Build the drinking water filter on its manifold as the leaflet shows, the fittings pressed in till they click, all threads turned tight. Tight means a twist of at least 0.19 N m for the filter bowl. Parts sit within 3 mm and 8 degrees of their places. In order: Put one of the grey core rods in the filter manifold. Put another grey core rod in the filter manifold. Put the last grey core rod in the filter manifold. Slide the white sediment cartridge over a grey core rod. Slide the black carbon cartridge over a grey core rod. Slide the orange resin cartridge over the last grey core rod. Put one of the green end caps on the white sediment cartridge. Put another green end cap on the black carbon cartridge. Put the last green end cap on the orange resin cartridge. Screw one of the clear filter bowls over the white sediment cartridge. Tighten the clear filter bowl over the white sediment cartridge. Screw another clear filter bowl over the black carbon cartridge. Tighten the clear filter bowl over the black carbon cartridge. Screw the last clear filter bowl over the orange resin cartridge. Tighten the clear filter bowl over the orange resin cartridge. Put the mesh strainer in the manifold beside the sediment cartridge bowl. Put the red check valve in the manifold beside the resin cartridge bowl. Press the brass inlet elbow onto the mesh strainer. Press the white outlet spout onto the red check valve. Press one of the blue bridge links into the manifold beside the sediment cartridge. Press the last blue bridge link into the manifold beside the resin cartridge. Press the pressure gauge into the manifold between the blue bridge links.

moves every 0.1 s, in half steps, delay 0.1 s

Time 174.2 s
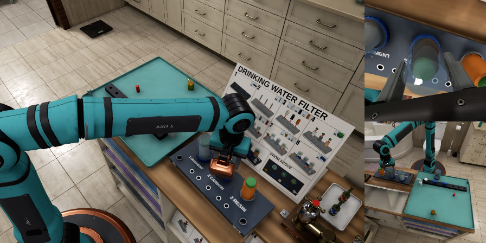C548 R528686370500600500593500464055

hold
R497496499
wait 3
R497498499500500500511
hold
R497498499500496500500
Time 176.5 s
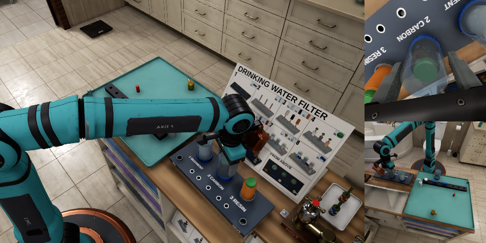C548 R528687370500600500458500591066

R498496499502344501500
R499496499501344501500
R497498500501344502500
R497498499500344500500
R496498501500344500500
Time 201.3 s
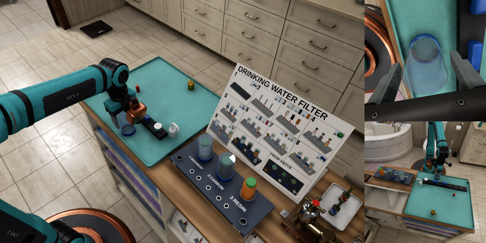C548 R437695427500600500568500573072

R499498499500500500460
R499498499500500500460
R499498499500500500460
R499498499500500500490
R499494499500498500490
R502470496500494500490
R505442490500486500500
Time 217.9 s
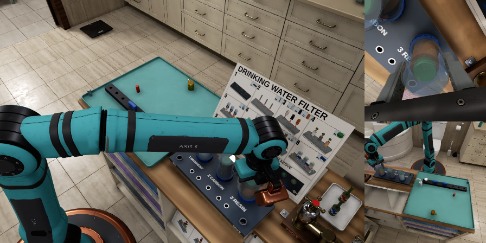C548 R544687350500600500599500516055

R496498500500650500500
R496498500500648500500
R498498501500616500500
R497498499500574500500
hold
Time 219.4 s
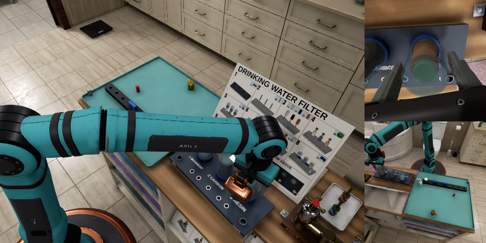C548 R543687350500600500580500440066

R497496499500352500500
R497496499500350500500
R498498498500348500500
R498498500500348500500
R498498500500348500500
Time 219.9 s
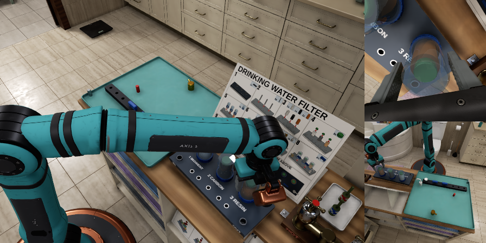C548 R543687350500600500595500530066

R498496499501350498500
R498496499501350498500
R497496500501350499500
R497496499500348500500
R497498499500348500500
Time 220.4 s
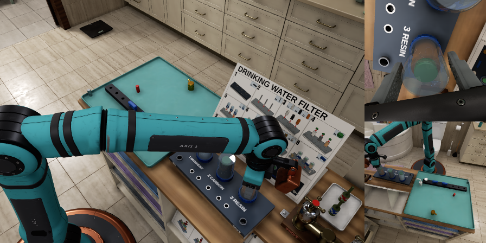C548 R543687350500600500529500596066

R498498498500348500500
R498498500500348500500
R496496499500350500500
R496496498500350500500
R497496498502350501500
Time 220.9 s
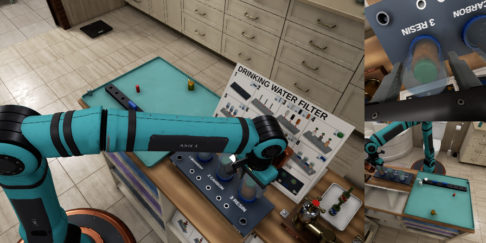C548 R543687350500600499437500577066

R497498500501348501500
R498498501501348502500
R498498501500348500500
R498496500500348500500
R498496498500348500500
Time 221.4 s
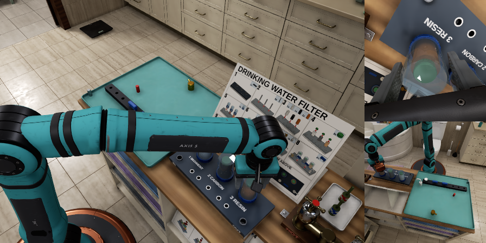C548 R543687350500600500400500491066

R498496500500350500500
R498498499500352500500
R498498499500384500500
R497498500500426500500
hold
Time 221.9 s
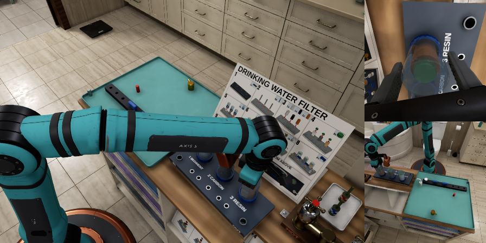C548 R543687350500600500446500416066

hold
hold
hold
R497496499500500500460
R497496499500500500460
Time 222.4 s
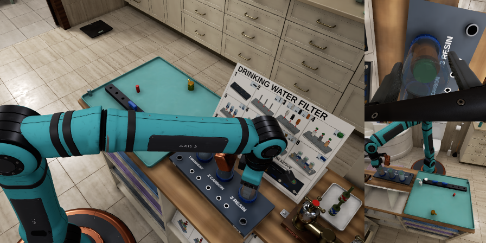C548 R543687350500600500454500411066

R497496499500500500460
R497496499500500500490
R497496499500502500490
R497496499500536500490
R497498499500578500500
R497498499500618500500
R497498499500638500500
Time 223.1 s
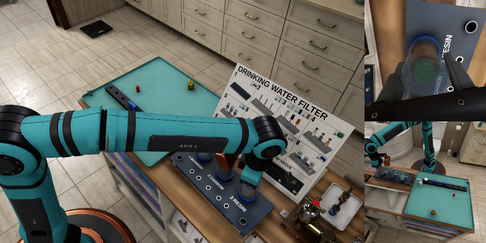C548 R543687350500600500443500418055

R497498500500646500500
R498498499500650500500
R496498498500650500500
R496498499500652500500
R496498498500652500500
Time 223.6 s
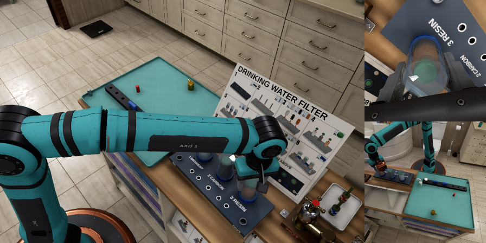C548 R544687350500600500400500495055

R496498499500652500500
R497498499500652500500
R496498498500652500500
R496498498500652500500
R496498499500650500500
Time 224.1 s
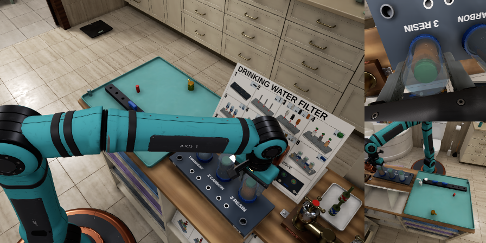C548 R544687350500600500440500580055

R496498500500650500500
R496498499500650500500
R496498500500652500500
R496498499500652500500
R496498499500652500500
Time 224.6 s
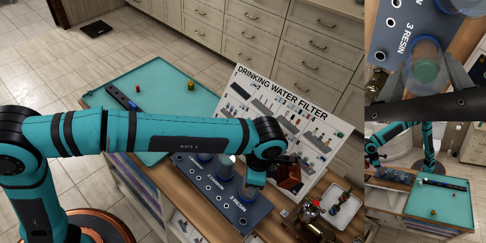C548 R544687350500600500532500595055

R496498500500652500500
R497498500500652500500
R497498500500652500500
R496498500500652500500
R496498501500650500500
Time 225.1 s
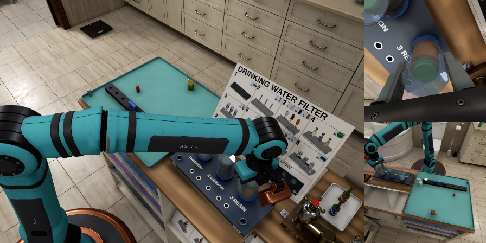C548 R544687350500600500597500526055

R496498500500650500500
R496498501500648500500
R498498501500616500500
R497498499500574500500
hold
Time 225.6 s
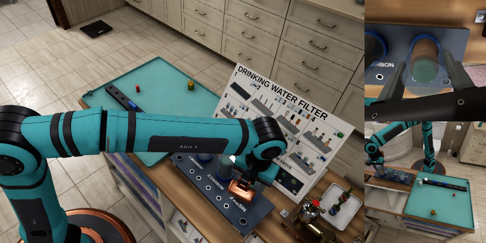C548 R543687350500600500578500437055

hold
hold
hold
R497498500500502500511
hold
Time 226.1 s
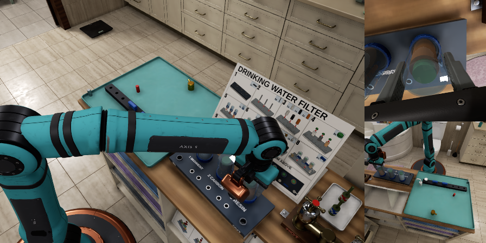C548 R543687350500600500567500426055

hold
R497496500
R497496500500496500500
R497496500500464500500
R499496499500422500500
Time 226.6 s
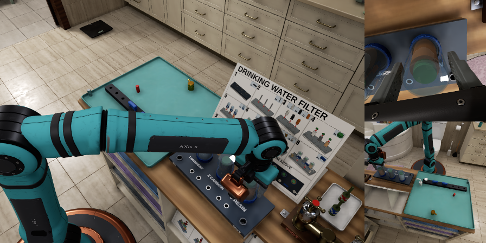C548 R543687350500600500567500426066

R499496499500384500500
R499496498500362500500
R497498499500352500500
R497498499500350500500
R496498501500348498500
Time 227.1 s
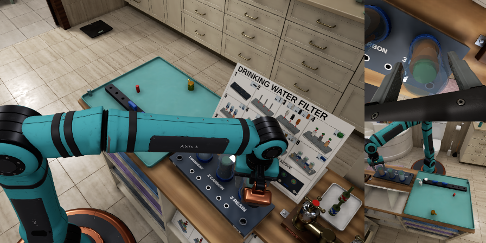C548 R544687350500600500600500491066

R496496500500348498500
R496496499500348498500
R498496499500350500500
R498498499500350500500
R497498500500350500500
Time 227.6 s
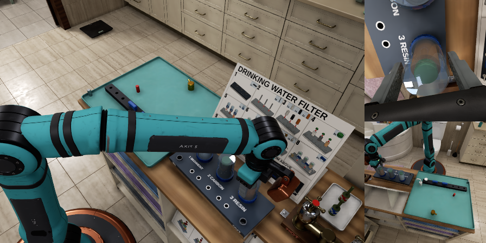C548 R543687350500600500563500578066

R497498499500348500500
R497496499500348500500
R498496498500348500500
R498496500502348500500
R498496500502348500500
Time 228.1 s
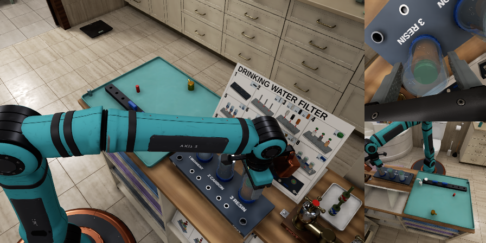C548 R543687350500600499471501596066

R498498499502350501500
R498498499500350500500
R497498500500350500500
R497496499500348500500
R497496499500348500500
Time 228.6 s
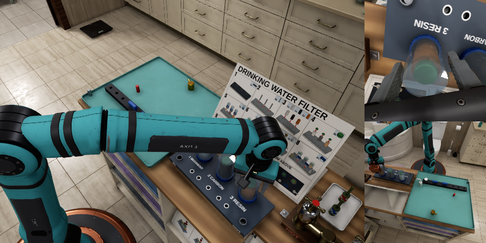C548 R543687350500600500405500530066

R498496498500348500500
R498498500500348500500
R496498499500350500500
R498498499500352500500
R498498499500384500500
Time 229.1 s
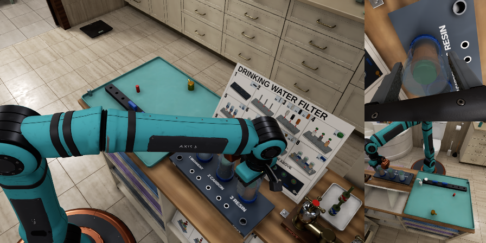C548 R543687350500600500422500437066

R497496500500426500500
hold
hold
hold
hold
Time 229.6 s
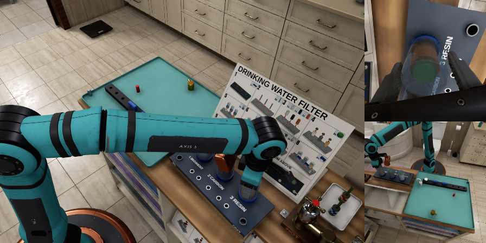C548 R543687350500600500454500411066

R497498499500500500460
R497498499500500500460
R497498499500500500460
R497498499500500500490
R497498499500504500490
R497498499500538500490
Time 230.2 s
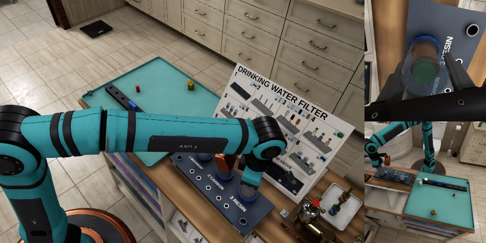C548 R543687350500600500454500411055

R497498499500582500500
R497498499500624500500
R499498498500646500500
R499498499500656500500
R497498498500658500500
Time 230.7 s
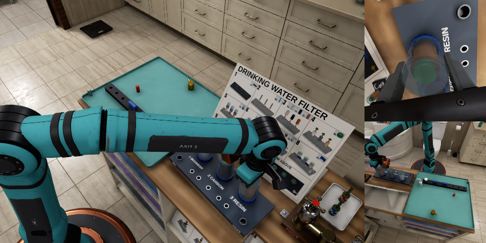C548 R543687350500600500417500444055

R496498498500660500500
R496498497500660500500
R496498498500662500500
R496498499500662500500
R497498497500662500500
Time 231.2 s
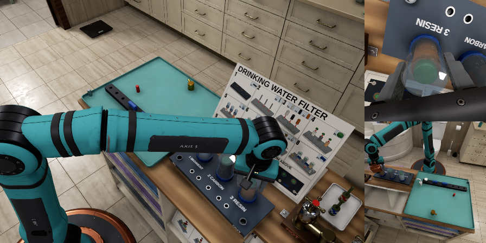C548 R544687350500600500409500541055

R496498498500660500500
R496498499500660500500
R496498500500660500500
R496498499500660500500
R496498500500660500500
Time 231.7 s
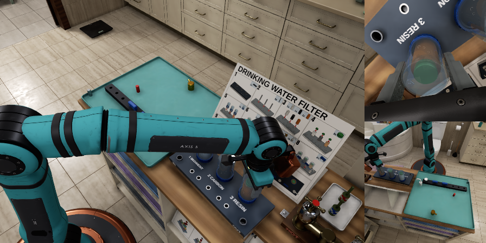C548 R544688350500600500489500599055

R496498498500660500500
R496498499500662500500
R496498500500662500500
R496498501500662500500
R496498499500660500500
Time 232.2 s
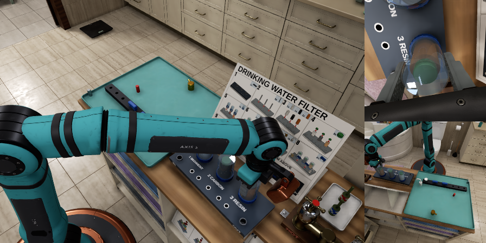C548 R544688350500600500580500560055

R496498500500658500500
R496498501500644500500
R496498500500626500500
R496498501500602500500
R498498501500580500500
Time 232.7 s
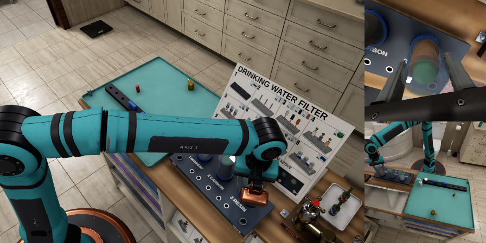C548 R543688350500600500595500467055

R498498501500560500500
R498498501500548500500
R497498500500536500500
R497498500500530500500
R497498500500520500500
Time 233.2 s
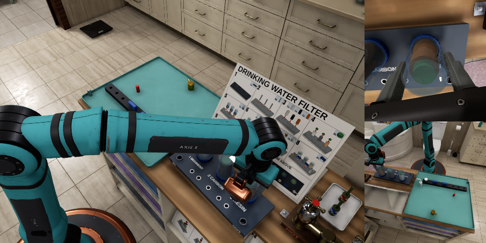C548 R543688350500600500573500432055

hold
hold
hold
hold
R497498500500502500514
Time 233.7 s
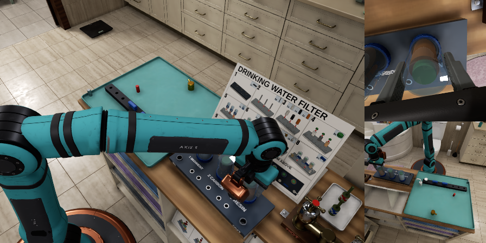C548 R543688350500600500567500426055

hold
hold
hold
R499494499
R499476499
R497450500
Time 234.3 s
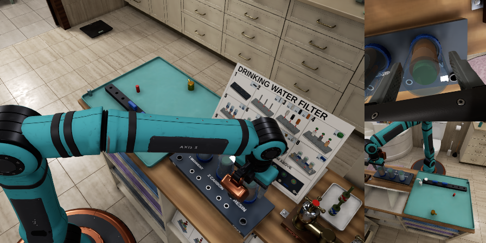C548 R543688350500600500567500426069

R496424502
R493408502500498500500
R479410511500494500500
R459422525500490500500
R427444545500486500500
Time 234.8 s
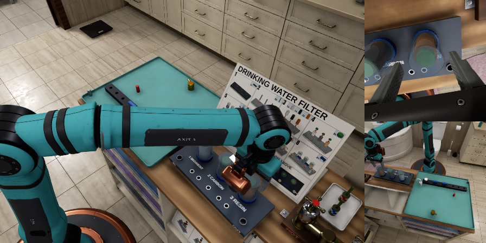C548 R543676351500600500567500426069

R399462562500482500500
R377482573500480500500
R367496579500478500500
R363506582500478500500
R363512584500478500500
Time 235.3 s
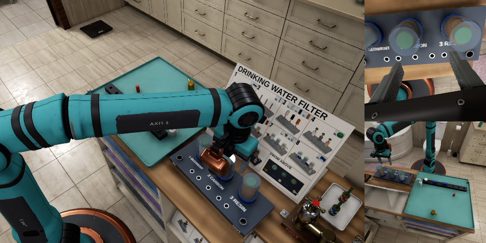C548 R526669361500600500575500434069

R366516586500478500500
R366516585501478502500
R366518588501476502500
R367516589501476502500
R369518591501476502500
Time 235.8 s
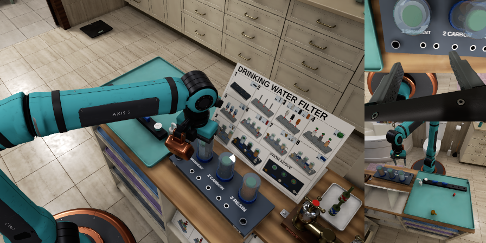C548 R501672377500600499583499445069

R369516592503478501500
R371518593503478501500
R371518594503478501500
R373516595500478500500
R374518599501478502500
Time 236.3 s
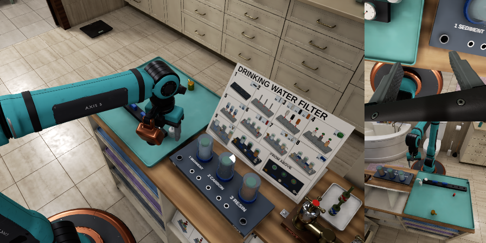C548 R478676394501600500591499458069

R375516600501478502500
R377518601501476502500
R378518602503476501500
R379518604503476501500
R379518605502478501500
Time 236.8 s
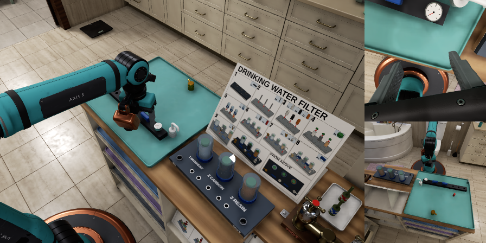C548 R455680413501600499596499471069

R381518606501478502500
R384518608500478502500
R384518610500478502500
R386516610502478502500
R385516612502478502500
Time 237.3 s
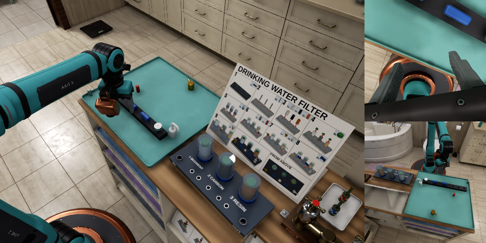C548 R433683432501600499599499485069

R387518615502476502500
R388518615502476502500
R389518617502476502500
R392518617502478502500
R392518618502478502500
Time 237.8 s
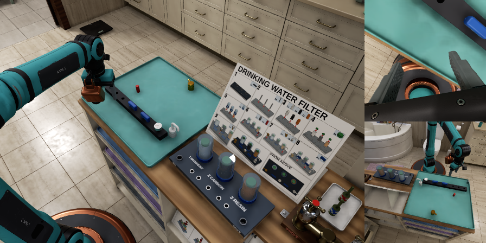C548 R413687453501600500600499500069

R393522619500478502500
R397526614500478500500
R403534608500478500500
R422538588502482500500
R442540565502486502500
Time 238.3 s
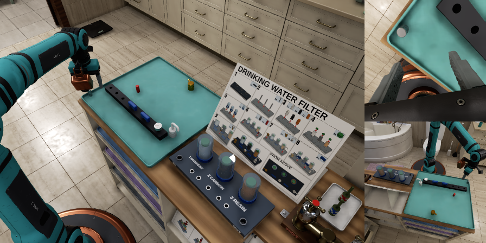C548 R393691475501600499599499514069

R467532537
hold
R495508507
hold
hold
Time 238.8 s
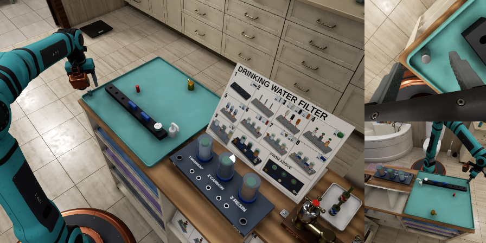C548 R386697483500600500598500520069

hold
hold
hold
hold
R503496496
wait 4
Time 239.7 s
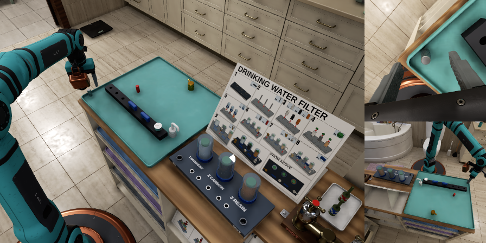C548 R386697483500600500598500520069

R501510494500498500462
R502522492
R504530493
R504530493
R501520494
hold
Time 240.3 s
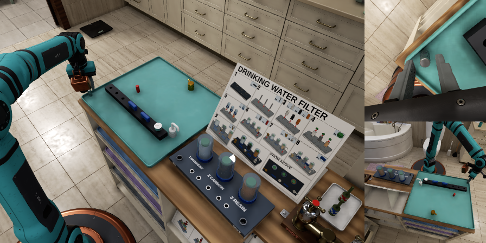C548 R386701482500600500598500521031

hold
hold
hold
R501498496500500500469
hold
hold
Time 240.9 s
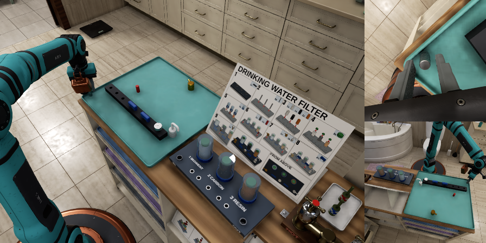C548 R386702482500600500598500521021

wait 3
R503488497
R508468493
R523454476502496500500
R551446454502490500500
R577450427500486500500
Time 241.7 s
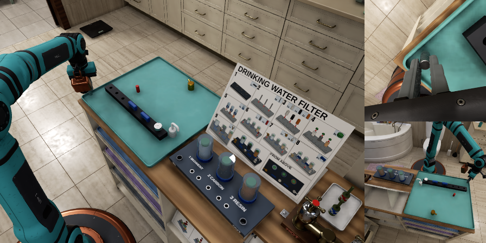C548 R387700481500600500598500521015

R600460406500482500500
R611470394500482498500
R618478387501480498500
R620482386499480498500
R622484386498480499500
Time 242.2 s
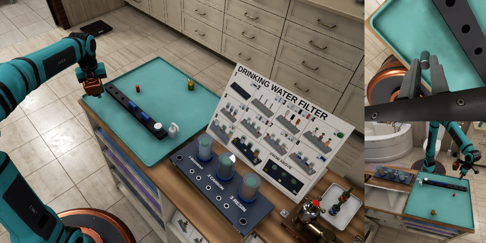C548 R404693466499600501595500531015

R622484387498480499500
R622486387499480497500
R622484384499480497500
R623486384499480497500
R623484384499480497500
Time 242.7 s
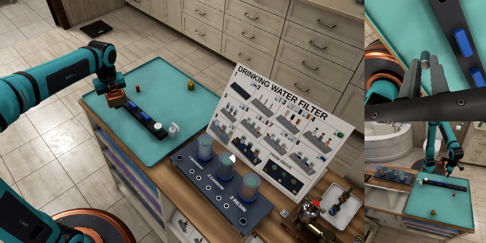C548 R426690445499600501590500544015

R620486384498480499500
R621486384498480499500
R620486385498480499500
R623486385499480497500
R622486386499482497500
